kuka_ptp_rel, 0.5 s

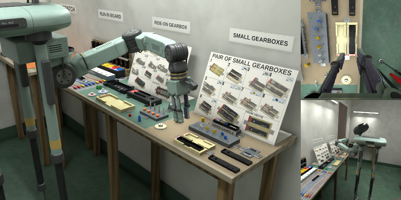R joints 11 108 87 96 75 82 -17, 482 -494 117, 1 -17 -99, -100 0 -1, 33. Torso joints 608. Base. Camera -325 -1261 628, 60 71 -37, 76 -65 -1

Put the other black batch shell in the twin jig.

PTP_REL {A1 -18.83, A2 1.04, A3 -7.17, A4 16.92, A5 -3.76, A6 1.01, A7 1.02}
